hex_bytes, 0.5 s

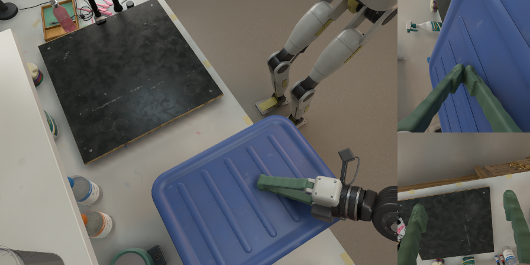R 114 395 700, 0 100 0, 49 0 -87, 124. L 129 613 141, -79 51 33, 47 86 -21, 0. Camera 839, -3 91 40, 100 4 0

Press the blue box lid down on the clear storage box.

8008048008008008010007FD57059A804804813AD6
